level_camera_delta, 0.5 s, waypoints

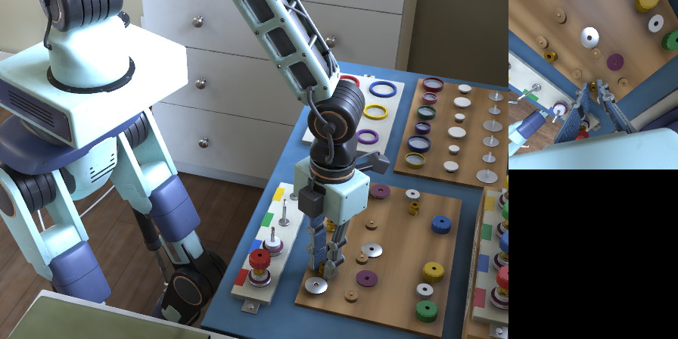R 112 840 832, 0 100 0, 67 0 -74, 17. Base. Camera 873, 0 62 78, 100 0 0

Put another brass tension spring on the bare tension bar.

R494461503500510500490 B500500500
